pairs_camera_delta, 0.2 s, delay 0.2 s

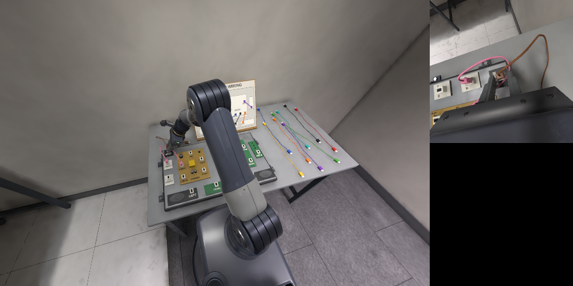R -258 24 806, -55 64 54, -26 -74 62, 27. Base. Head -15 51. Camera 722, 0 -63 -78

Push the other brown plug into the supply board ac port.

position x=+13 y=-18 z=-16 rotation rx=+0.5 ry=+1.2 rz=-0.9 | base forward=+0 left=+0 turn_left=+0.0 | head pan=+0.1 tilt=+0.0
